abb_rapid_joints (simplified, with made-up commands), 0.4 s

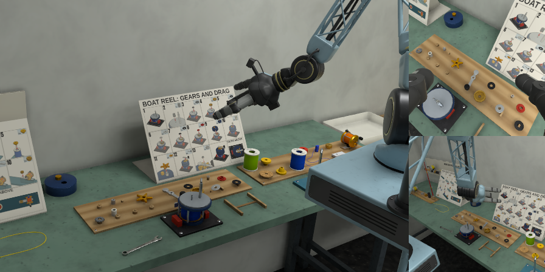R joints 50 30 45 143 147 31 -101, 640 42 344, 71 40 -58, 48 -88 -2, 103, tips 0 -66 176, 30 124 158, 0 60 179, -30 124 158. Torso joints 724. Base. Camera -475 1153 926, 68 -62 -40, -65 -75 7
MoveAbsJ [50.4,30.3,44.8,142.8,146.9,30.6,-100.7], v10, fine, tool0;
g_MoveTo 102.8;
Set_thumb [0.0,-66.2,176.3];
Set_index [30.3,123.8,157.5];
Set_middle [0.0,59.9,178.7];
Set_ring [-30.3,123.7,157.6];
Set_torso [723.8];
Set_base [0.0,0.0,0.0];

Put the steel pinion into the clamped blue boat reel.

MoveAbsJ [36.0,25.8,37.3,142.5,163.4,29.0,-101.4], v150, fine, tool0;
g_MoveTo 103.5;
Set_thumb [0.0,-64.9,175.8];
Set_index [30.3,124.8,156.5];
Set_middle [0.0,62.0,178.0];
Set_ring [-30.3,124.8,156.6];
Set_base [-0.1,0.0,0.0];
